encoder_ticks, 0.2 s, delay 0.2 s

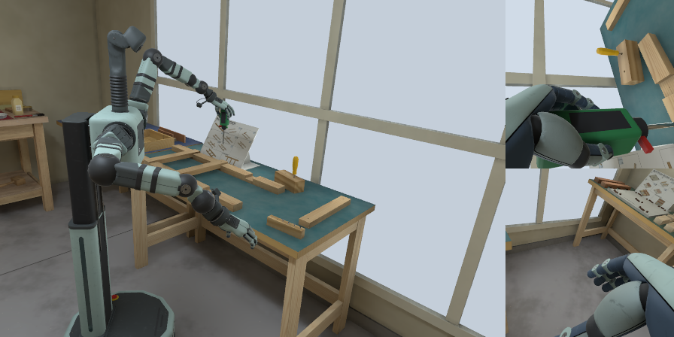R joints 128 86 42 91 35 -4 -50, 515 -477 170, 19 42 -89, 91 -41 0, 77, tips 13 -5 105, 18 84 105, 3 84 106, -11 85 102. L joints 170 17 -33 106 -13 -12 -61, 499 464 378, 20 43 -88, -94 35 -4, 36, tips 10 -21 105, 22 -68 106, 4 -70 107, -12 -93 101. Torso joints 812. Base. Camera 380 -1479 766, 15 93 -33, 99 -13 7
3507,3028,2523,3083,2445,2005,1482,77,13,-5,105,18,84,105,3,84,106,-11,85,102,3981,2244,1674,3260,1905,1909,1354,36,10,-21,105,22,-68,106,4,-70,107,-12,-93,101,812,0,0,2048

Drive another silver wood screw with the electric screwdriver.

3509,3030,2525,3088,2449,2009,1481,77,13,-5,105,18,84,105,3,85,106,-11,85,102,3983,2246,1672,3259,1903,1908,1352,21,13,-57,90,20,-50,103,4,-56,104,-11,-92,101,812,14,-65,2008
